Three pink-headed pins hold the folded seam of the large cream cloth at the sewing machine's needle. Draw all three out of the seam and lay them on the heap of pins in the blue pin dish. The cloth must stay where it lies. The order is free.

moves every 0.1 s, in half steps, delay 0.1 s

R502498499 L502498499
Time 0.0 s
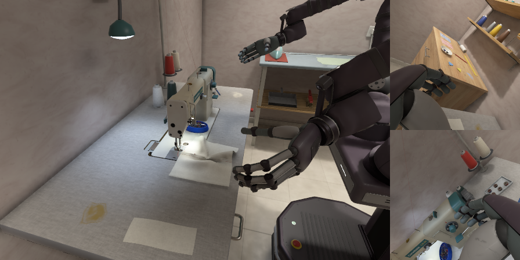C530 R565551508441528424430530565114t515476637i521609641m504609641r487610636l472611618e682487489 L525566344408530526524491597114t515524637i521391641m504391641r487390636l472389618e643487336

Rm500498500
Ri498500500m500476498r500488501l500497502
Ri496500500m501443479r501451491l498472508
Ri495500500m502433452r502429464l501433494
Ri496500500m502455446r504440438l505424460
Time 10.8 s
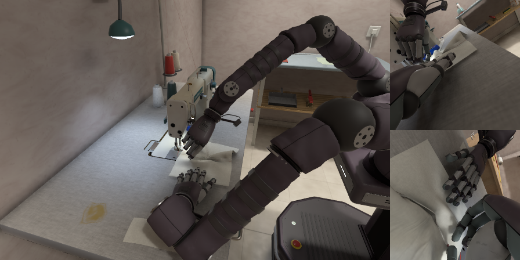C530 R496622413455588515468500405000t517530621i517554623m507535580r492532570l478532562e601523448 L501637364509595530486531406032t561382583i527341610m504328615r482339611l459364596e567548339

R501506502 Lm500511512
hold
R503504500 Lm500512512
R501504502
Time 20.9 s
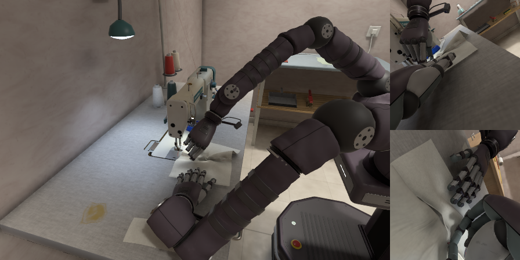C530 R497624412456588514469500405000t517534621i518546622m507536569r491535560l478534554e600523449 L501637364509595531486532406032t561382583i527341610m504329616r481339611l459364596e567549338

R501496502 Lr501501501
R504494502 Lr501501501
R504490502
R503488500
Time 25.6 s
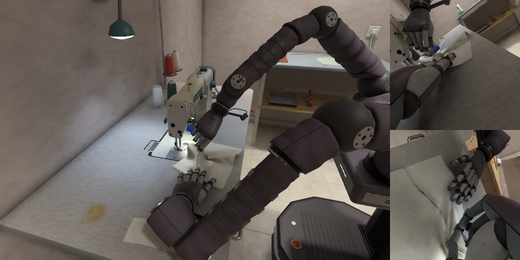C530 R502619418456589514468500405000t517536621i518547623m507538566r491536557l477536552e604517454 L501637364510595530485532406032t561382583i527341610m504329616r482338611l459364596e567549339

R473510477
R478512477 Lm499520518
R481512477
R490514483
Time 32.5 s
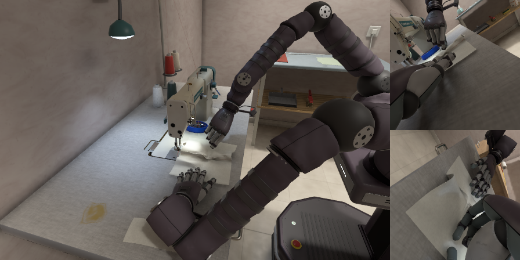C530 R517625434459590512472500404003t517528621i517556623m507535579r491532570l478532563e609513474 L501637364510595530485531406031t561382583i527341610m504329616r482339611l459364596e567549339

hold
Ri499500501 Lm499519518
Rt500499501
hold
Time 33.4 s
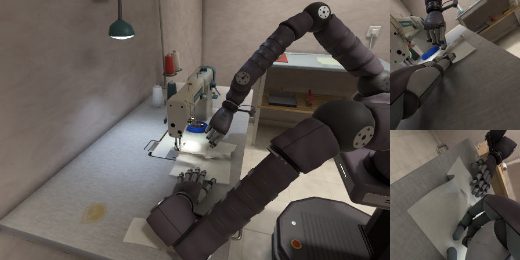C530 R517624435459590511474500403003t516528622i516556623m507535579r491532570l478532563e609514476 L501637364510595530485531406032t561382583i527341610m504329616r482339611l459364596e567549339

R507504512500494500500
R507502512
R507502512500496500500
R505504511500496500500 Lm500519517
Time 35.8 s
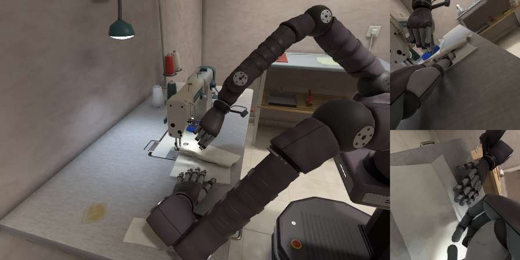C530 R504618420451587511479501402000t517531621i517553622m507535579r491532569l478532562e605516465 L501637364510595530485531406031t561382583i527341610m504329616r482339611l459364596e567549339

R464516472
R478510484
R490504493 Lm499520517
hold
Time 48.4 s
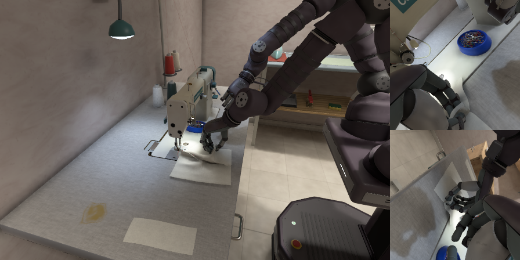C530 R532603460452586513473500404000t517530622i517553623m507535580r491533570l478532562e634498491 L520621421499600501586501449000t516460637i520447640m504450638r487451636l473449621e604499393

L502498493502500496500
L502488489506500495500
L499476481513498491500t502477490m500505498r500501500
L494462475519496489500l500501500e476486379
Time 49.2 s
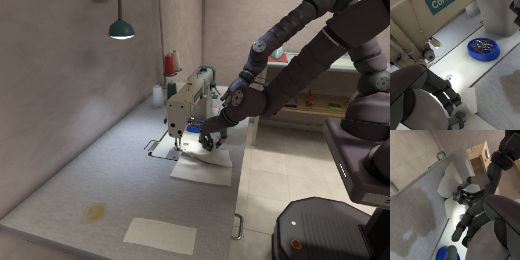C530 R532602460452586513473500404000t517530622i517553623m507535580r491533570l478532562e635498491 L519614417509598515587500451000t517459637i522447641m504451638r487453636l473450621e599497368

L489462468523494491500e494514413
L490466463527494486500t501476489m500505498r500501500e499508448
L491468454531492482500m500505498l500501500
L488470449537492480500t501476489i496519492r500501500
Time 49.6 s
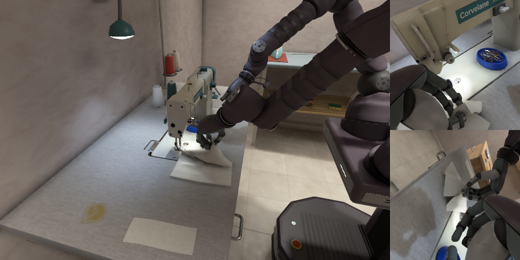C530 R532602460452586513473500404000t517530622i517553623m507535580r491533570l478532562e635498491 L517607412513595529589501454000t518459638i523447641m504452639r487454636l473451621e598499351

L487474445539490482500l500501500
L484480445539488482500t501475489r500501500
L484486445539488482500i496520491m501505498l500501500
L483492443540486483500r500501500
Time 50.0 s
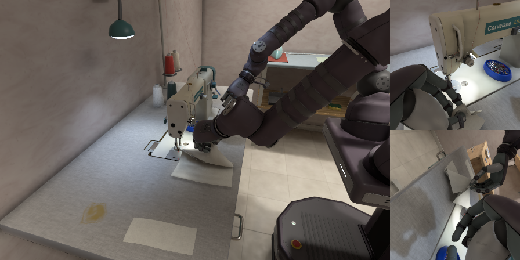C530 R532603460452586513473500404000t517530622i517553623m507535580r491533570l478532562e635498491 L515603404521585549591501459000t517459638i523447642m504453639r487455636l473452621e598500347

L481498440538486485500l500501500
L479508434539484486500t502475488m500506497
L478518429538482487500
L478532422536480488500
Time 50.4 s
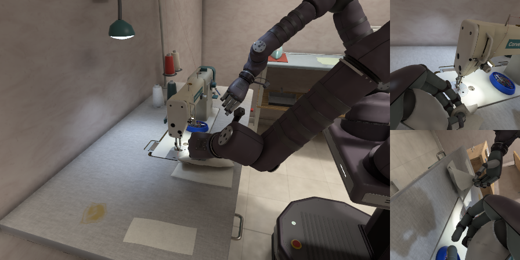C530 R532602460452586513473500404000t517530622i517553623m507535580r491533570l478532562e635498491 L511602395523569568595501467000t516459638i521447642m504453639r487456636l473453621e594505342

L477544420535480490500
L477552425527482493500
L479554434521484495500
L485546449512488496500
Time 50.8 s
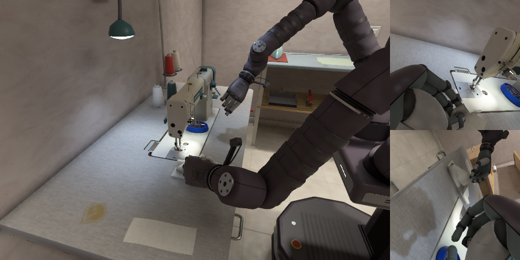C530 R532603460452586513473500404000t517530622i517553623m507535580r491533570l478532562e635498491 L507609383518554582598500478000t516459638i521447642m503453639r487456636l473453621e587514336

L490536463506492498500
L495520479
hold
hold
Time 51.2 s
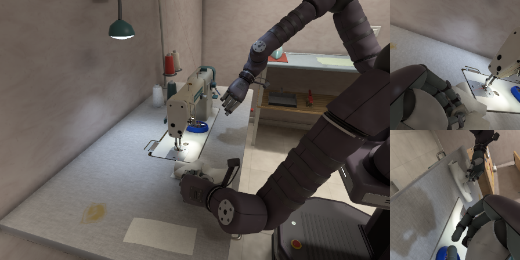C530 R532603460452586513473500404000t517530622i517553623m507535580r491533570l478532562e635498491 L505615377515550585598500482000t516459638i521447642m503453639r487456636l473453621e583520333

hold
hold
hold
hold
L502496503
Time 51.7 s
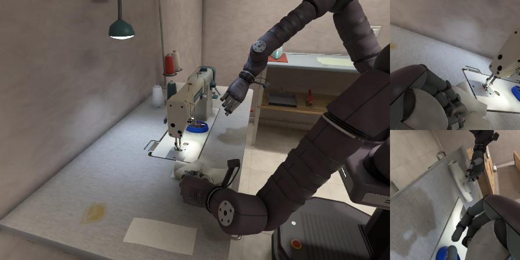C530 R532603460452586513473500404000t517530622i517553623m507535580r491533570l478532562e634498491 L505615377515550585598500483000t516459638i521447642m503453639r487456636l473453621e583520333

hold
hold
L502498503
hold
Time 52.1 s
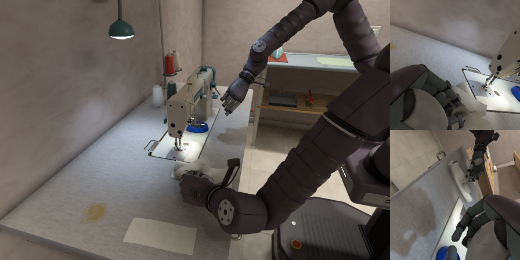C530 R532603460452586513473500404000t517530622i517553623m507535580r491533570l478532562e634498491 L505615377515550585598500482000t516459638i521447642m503453639r487456636l473453621e583520333

hold
hold
L502486503504500499500
L502474506509500499500
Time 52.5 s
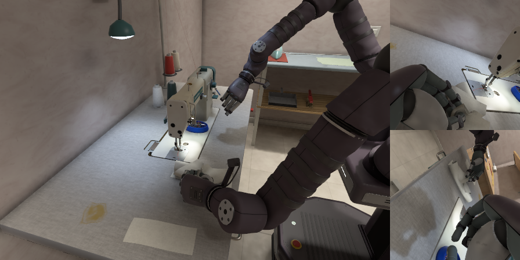C530 R532603460452586513473500404000t517530622i517553623m507535580r491533570l478532562e635498491 L505615377515550585598500482000t516459638i521447642m503453639r487456636l473453621e583520333

L504452512514502499500
L504436519519502499500
L508426531522504496500
L511426542522504496500
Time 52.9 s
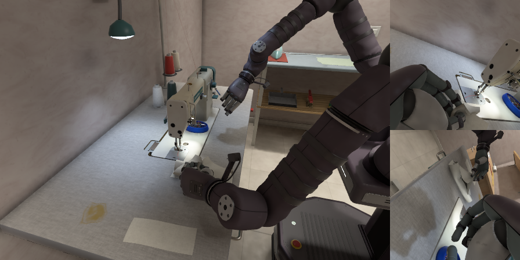C530 R532603460452586513473500404000t517530622i517553623m507535580r491533570l478532562e635498491 L505607379516543589598501482000t516459638i521447642m503453639r487456636l473453621e584519333

L514432554522504496500
L516440560519504496500
L516450563518504497500
L516458563515504497500
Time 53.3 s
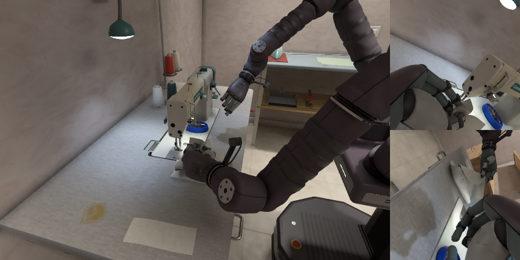C530 R532603460452586513473500404000t517530622i517553623m507535580r491533570l478532562e634498491 L507595388519532593598501480000t516458638i521447642m503453639r487456636l473453621e587515334

L513468552
L512476541508502497500
L509486526
hold
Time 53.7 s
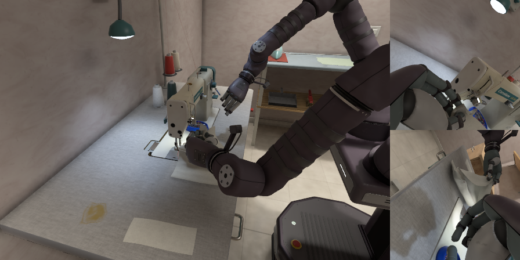C530 R532603460452586513473500404000t517530622i517553623m507535580r491533570l478532562e634498491 L509590397521526594598500478000t516458638i521447642m503453639r487456636l473453621e588513336

L502496503
hold
hold
hold
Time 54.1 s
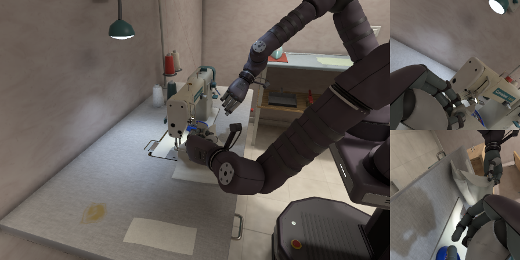C530 R532603460452586513473500404000t517530622i517553623m507535580r491533570l478532562e634498491 L509590398521525594598500478000t516458638i521447642m503453639r487456636l473453621e588513336

hold
L502498499
hold
hold
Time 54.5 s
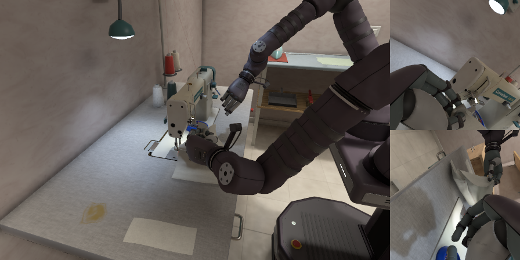C530 R532603460452586513473500404000t517530622i517553623m507535580r491533570l478532562e635498491 L509590398521525594598500478000t516458638i521447642m503453639r487456636l473453621e588513336

R505498506 L506502505494500502500
R508498514 L509504513486500505500
R512498523 L514506527474500509500
R517498530 L517508537463502510500
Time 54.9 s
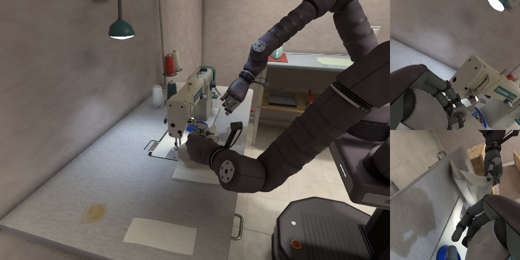C530 R533602461452586513473500404000t517530622i517553623m507535580r491533570l478532562e635498492 L510590398521529593598501478000t516458638i521447642m503453639r487456636l473453621e589512337

R519498533 L520512545457502512500
R519500536 L523514548454502511500
R519498536 L524516550452502513500
R518498534 L522518551452500513500
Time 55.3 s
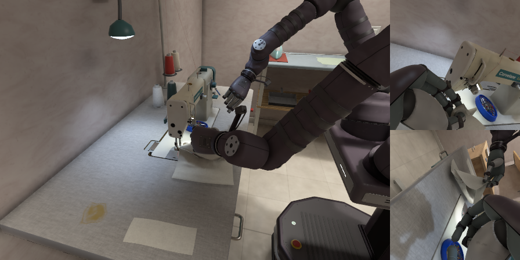C530 R535603467451586513473500404000t517530622i517553623m507535580r491533570l478532562e638498494 L513594405519552583597501477000t516459638i521447642m503453639r487456636l473453621e594506341

R519498533 L521522552452500513500
R518500531 L520524555452500513500
R514500527 L518528559452500513500
R513498521 L516532560454500511500
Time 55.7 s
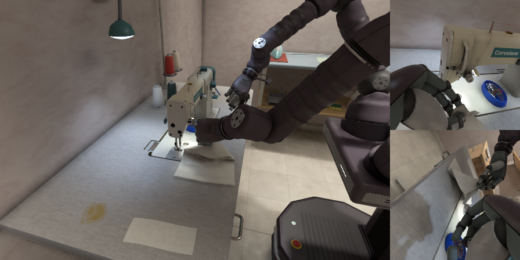C530 R538603472451586513473500404000t517530622i517553623m507535580r491533570l478532562e640498497 L516599413515574566597502476000t516459638i521447642m503453639r487456636l473453621e598500346

R508498511 L515534561455500510500
R505498506 L515536558457500509500
L514536557458500511500
L510536555458500511500
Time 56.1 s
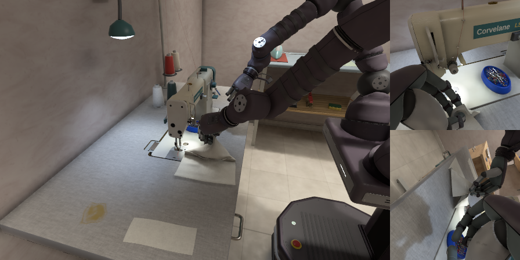C530 R539603474452586513473500404000t517530622i517553623m507535580r491533570l478532562e642498498 L517606422511588546597501476000t516459638i521447642m503453639r487456636l473453621e600497358

L504536554457500512500
L498538556455498513500
L494538554455498513500
L492538550458498513500
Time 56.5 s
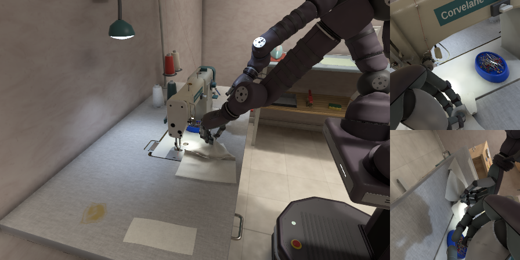C530 R539603474452586513473500404000t517530622i517553623m507535580r491533570l478532562e642498498 L518614429505597523597500476000t516459638i521447642m503453639r487456636l473453621e604497386

L492532540464498512500
L494528529473498510500
L497518517482498506500
hold
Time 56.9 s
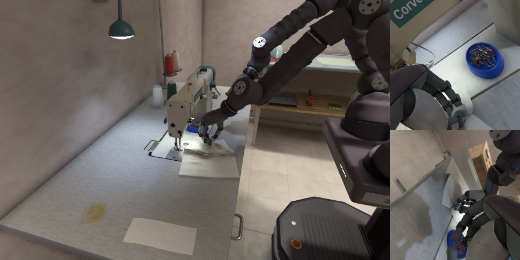C530 R539603474452586513473500404000t517530622i517553623m507535580r491533570l478532562e642498498 L517619435500600503597501477000t516459638i521447642m503453639r487456636l473453621e611505411

hold
hold
hold
hold
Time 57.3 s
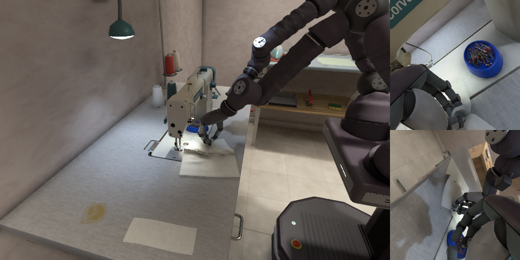C530 R539603474452586513473500404000t517530622i517553623m507535580r491533570l478532562e642498498 L516620436499600500597501477000t516459638i521447642m503453639r487456636l473453621e613507415

hold
L500500497
hold
R502498499
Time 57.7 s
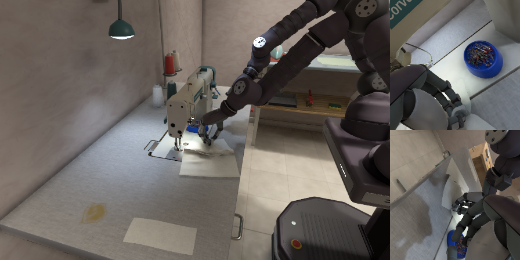C530 R539603474452586513473500404000t517530622i517553623m507535580r491533570l478532562e642498498 L516620436499600500597501477000t516459638i521447642m503453639r487456636l473453621e613507416

L502500499
Lt501482492i498516492m501503498r500498500l499498500
Lt500498498i499507496m501497500r500493500l500493500
Lt499510502i500499499m500493502r500491500l500491500
Lt499513502i500498499m500492502r500491500l500491500
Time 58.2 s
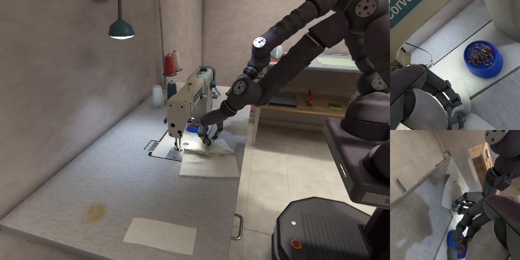C530 R539603475452586513473500404000t517530622i517553623m507535580r491533570l478532562e642498498 L516620436499600500597501477000t516459638i521447641m504451639r487451636l472449621e613507416

Lt499513502m500494502
Lt500507500m500498500
Lt500504500
Lt500506500i500496500m500496499r500495500l500495500
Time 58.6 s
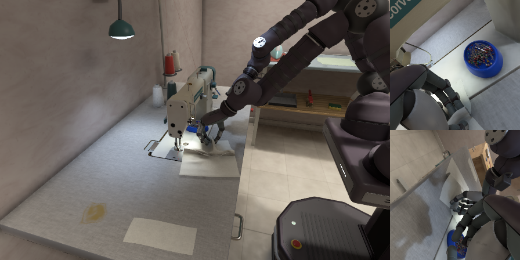C530 R539603475452586513473500404000t517530622i517553623m507535580r491533570l478532562e642498498 L516620436499600500597501477013t515473639i521445640m504445640r487444636l472442621e613507416

Lt500505500i500495500m500495500
Ll500495500
L502500499t500502500r500498500l500498500
Lt500506500i500495500m500495500r500495500l500495500
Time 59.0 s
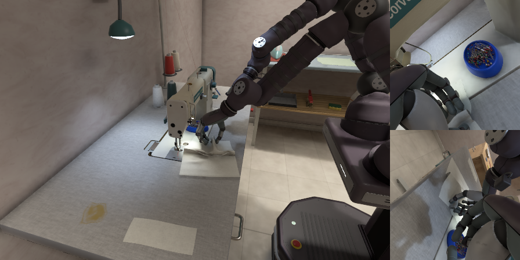C530 R539603474452586513473500404000t517530622i517553623m507535580r491533570l478532562e642498498 L516620436499600500597501477022t515477639i521440640m504440640r487440636l472437621e613507416

Lt500507500i500494500m500494500r500494500l500495500
Lt500507500
Li500498500
Lt501507500i500494500m500495500r500495500l500495500
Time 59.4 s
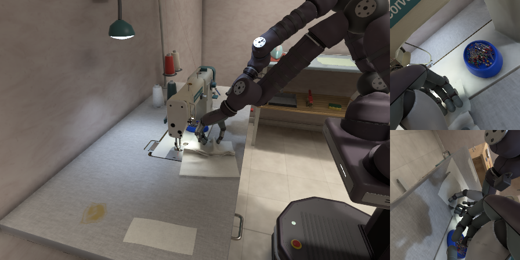C530 R539603475452586513473500404000t517530622i517553623m507535580r491533570l478532562e642498498 L516620436499600500597501477034t515484639i521435640m504434640r487434636l472432621e613507416

Lt501508500i500492500m500495500r500495500l500494500
Li500491501
Lt500502500i500493501m500497500r500498500
Lt500496500i500501500m500501500r500506500l500506500
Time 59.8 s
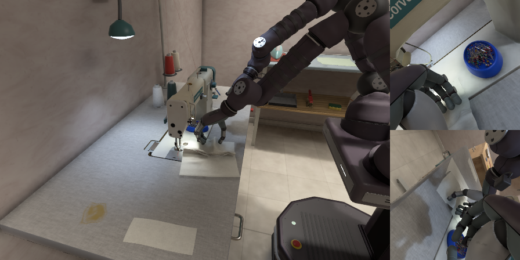C530 R539603475452586513473500404000t517530622i517553623m507535580r491533570l478532562e642498498 L516620436499600501597501477047t516491639i521429640m504430640r487429636l472426621e613507416

Lt500484499i500509499m500505499
Lt501474496i499515497m500508498
Lt502475495i499515497m500509498r500504500l500504500
Lt501487497i500510498m500509499r500507500l500507500
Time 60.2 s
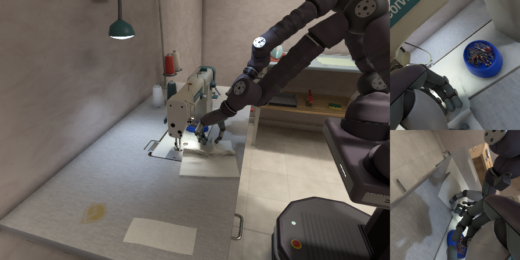C530 R539603475452586513473500404000t517530622i517553623m507535580r491533570l478532562e642498498 L516621436499600500597501477019t516472637i520440638m504436639r487435636l472432621e613507416

Lt500501501i500504501m500507501r500509500l500509500
L502500499t499507503r500508500l500509500
Lt499507503i500500502m500503501r500507500l500507500
Lt499505502r500505500l500505500
